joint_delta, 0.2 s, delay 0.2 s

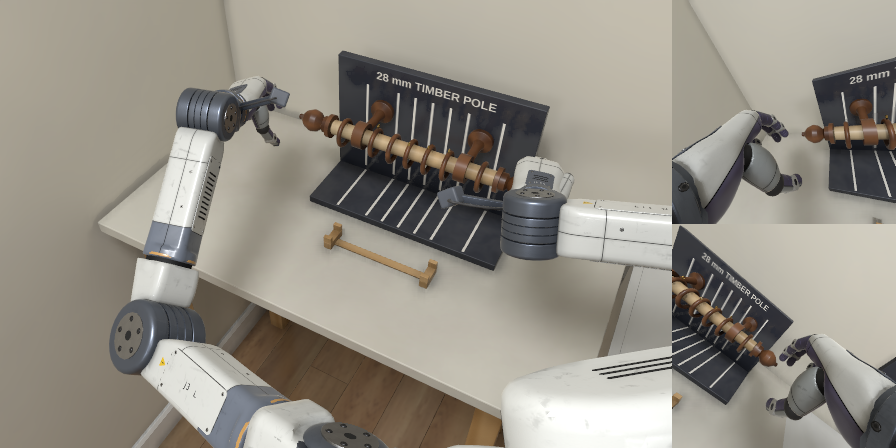R joints 117 -1 -101 94 54 -83 100, 572 130 238, 42 1 -91, 91 1 42, 60, tips 15 9 124, 23 84 126, 6 85 126, -10 40 66, -22 39 59. L joints 48 65 -10 80 61 -64 21, 636 575 233, 44 -16 -88, -85 -39 -35, 60, tips 15 -10 124, 23 -84 125, 6 -84 125, -10 -40 66, -22 -39 59. Torso joints 636. Base. Camera -138 130 866, 65 28 -71, 38 -93 -2

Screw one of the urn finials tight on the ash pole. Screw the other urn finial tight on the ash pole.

R500500500500500500501501t500501500i500500500m500500500r500500500l500500500 L506515480514510516362501t500500500i500500500m500500500r500500499l500500500 B500500500
